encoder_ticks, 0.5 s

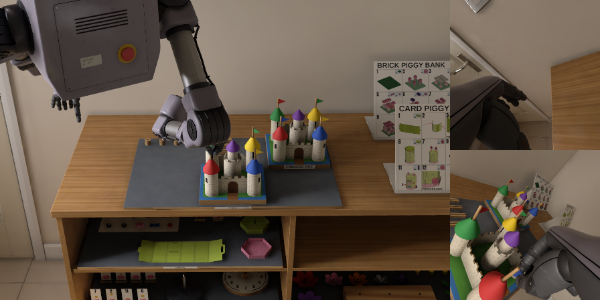R joints -49 -3 118 -46 -76 102, 99 -379 202, -4 -9 -99, -1 -100 9, 0, tips 15 41 124, 21 53 125, 5 53 125, -12 42 56, -28 40 51. L joints 53 -23 8 136 33 -135, 615 -95 184, 0 0 -100, -100 0 0, 96, tips 15 12 123, 26 -105 124, 5 -106 125, -16 -106 122, -40 -102 103. Torso joints 709. Base. Camera -1415 455 1251, 74 -43 -52, -51 -86 -1
1489,2013,3396,1524,1184,3208,0,15,41,124,21,53,125,5,53,125,-12,42,56,-28,40,51,2652,1782,2139,3599,2428,516,96,15,12,123,26,-105,124,5,-106,125,-16,-106,122,-40,-102,103,709,0,0,2048

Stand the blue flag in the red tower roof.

1494,2014,3377,1522,1193,3219,0,17,56,118,20,43,121,5,47,122,-11,41,57,-27,39,52,2653,1782,2139,3599,2428,517,96,15,12,123,26,-105,124,5,-106,125,-16,-106,122,-40,-102,103,709,0,0,2048
